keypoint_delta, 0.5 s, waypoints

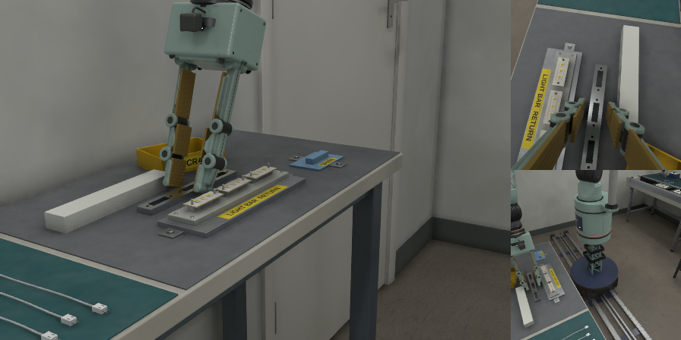R -99 277 894, -19 93 -30, -84 0 55, 42. Camera 1107, 0 29 96, 100 2 0

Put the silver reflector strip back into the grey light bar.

R501501500483499511516499489
